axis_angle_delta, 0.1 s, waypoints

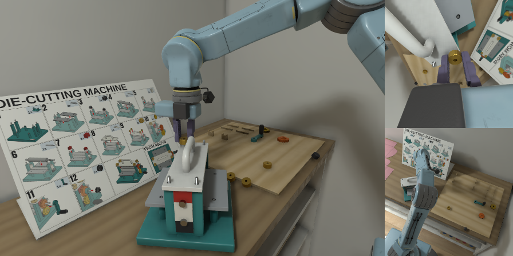R 564 105 146, 0 0 -100, 95 32 0, 22. Base. Camera 227 464 336, 64 -70 -32, -75 -66 -3

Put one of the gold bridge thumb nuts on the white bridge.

position: 0.0 0.7 0.0; rotation: 0.00 0.00 -1.00 36.9; gripper: 1.8
base: 0.0 0.0 0.1
